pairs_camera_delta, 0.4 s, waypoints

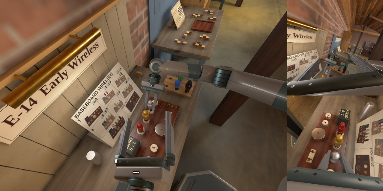R 38 74 817, -11 91 41, -94 -23 25, 36. L 10 76 419, 11 -76 64, 88 -22 -42, 128. Base. Camera 800, -7 -59 -81

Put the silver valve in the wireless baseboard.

R: position x=+1 y=+3 z=+4 grip=-10 | L: position x=+0 y=+0 z=+0 rotation rx=+0.0 ry=+0.0 rz=+0.0
